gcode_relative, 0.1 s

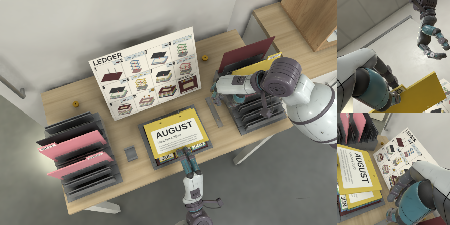R 835 -195 249, -1 -1 -100, 73 69 -1, 13, tips 22 41 153, 33 74 154, 9 74 154. L 734 -2 164, 99 -3 -12, -12 3 -99, 0, tips 22 -48 153, 31 -67 153, 5 -67 153. Base. Camera 539 124 1114, 35 -13 -93, -36 -93 -1

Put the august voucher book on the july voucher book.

T1 G91 G1 X0.0 Y0.0 Z0.0 A0.0 B0.0 C0.0 S12.9
T2 G91 G1 X-4.2 Y-3.5 Z-6.8 A0.1 B-2.1 C0.0 S0.0
